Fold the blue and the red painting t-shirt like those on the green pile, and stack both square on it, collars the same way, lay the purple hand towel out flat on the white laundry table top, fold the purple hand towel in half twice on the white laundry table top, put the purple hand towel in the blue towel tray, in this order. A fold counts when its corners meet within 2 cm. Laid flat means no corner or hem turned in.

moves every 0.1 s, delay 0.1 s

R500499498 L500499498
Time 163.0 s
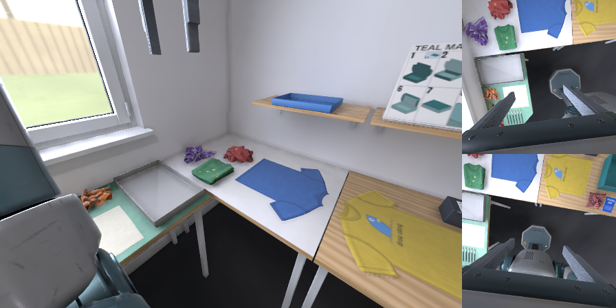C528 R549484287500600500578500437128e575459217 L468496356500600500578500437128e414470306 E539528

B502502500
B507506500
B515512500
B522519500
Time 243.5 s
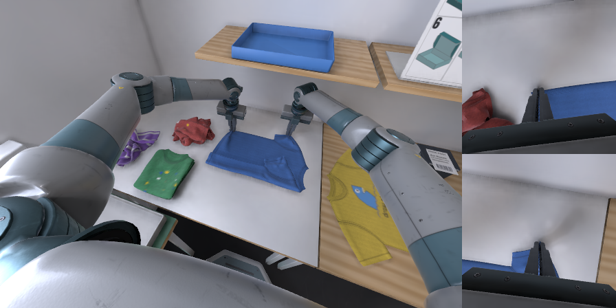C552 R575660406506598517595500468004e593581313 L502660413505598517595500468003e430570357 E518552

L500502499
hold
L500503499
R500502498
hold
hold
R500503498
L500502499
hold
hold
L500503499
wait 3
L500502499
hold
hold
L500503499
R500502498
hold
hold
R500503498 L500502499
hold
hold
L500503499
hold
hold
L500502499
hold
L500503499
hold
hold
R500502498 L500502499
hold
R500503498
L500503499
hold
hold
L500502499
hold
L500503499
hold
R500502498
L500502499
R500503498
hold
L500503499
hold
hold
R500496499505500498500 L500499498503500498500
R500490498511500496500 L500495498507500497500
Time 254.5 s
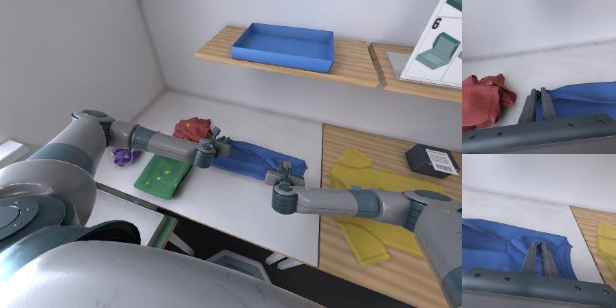C552 R557654353527553580595500469013e622605284 L494655393527553580595500469012e396589340 E518552

hold
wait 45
R500500498500500500512 L500499499500500500512
R500500497 L500499498
R499500496500500500518 L499499496500500500507
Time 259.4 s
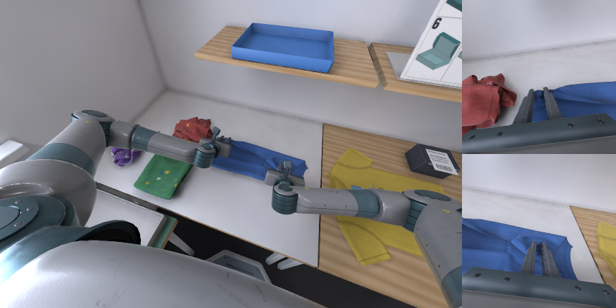C552 R557654353527553580595500469025e622605284 L494655393527553580595500469024e396589340 E518552

R498499494 L498499493
R497499489498500501500 L497499489498500501500
R495499484495500502500 L495499484495500502500
R494500480490501504500 L494499480490500504500e498486505
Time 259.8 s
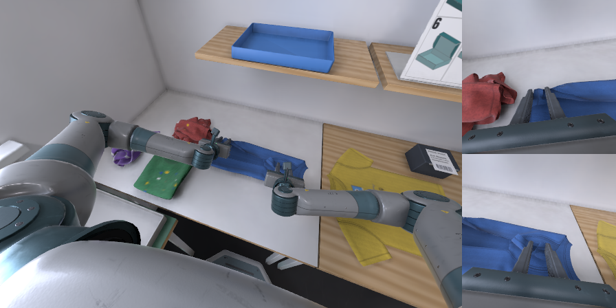C552 R556654351526554580595500469032e621606284 L493655391527554580595500469032e396589340 E518552

R493499477486501505500e502495503 L493499477485500505500
R493496475482501506500e503490505 L492496475482500507500
R492491474480500507500e504486507 L492492474479500508500
R492487475478500507500 L492486475478500508500
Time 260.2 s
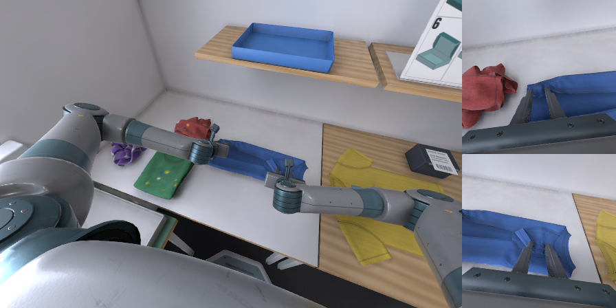C552 R554654344523568569595500468032e622605284 L490655383523568570595500469032e394584341 E518552

R492482477477500508500 L493482476477500508500
R493480480478500508500 L494480479477500508500
R495479483478500507500e505476512 L495479483478500507500
R497482488483500506500e505474512 L497482487482500506500
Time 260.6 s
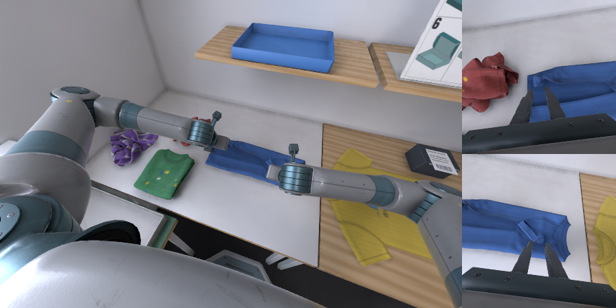C552 R552648336517585550595500468032e623600287 L488649376516585550595500469032e394573345 E518552

R498488493489500504500 L499487492
hold
hold
hold
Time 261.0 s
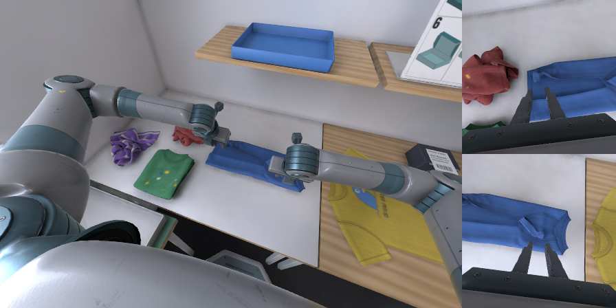C552 R551645334513591538595500468032e624593290 L487645374513591539595500469032e396566346 E518552

hold
R502499503500500500494 L504500502499500501468
R503500507499500500500 L507500504498500501500
R504500512497500501500 L512500507496500502500
R505501516496500501500 L514501508495500503500
